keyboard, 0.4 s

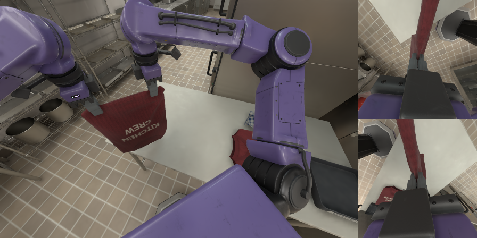R -97 289 357, -4 100 9, -47 -10 88, 7. L -270 290 265, -5 99 9, 47 10 -88, 7. Base. Head -28 52. Camera 687, 0 79 62, 100 0 0

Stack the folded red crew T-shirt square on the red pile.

R> d6 r2 s12 e6 x3 L> a3 r2 w7 e6 x2
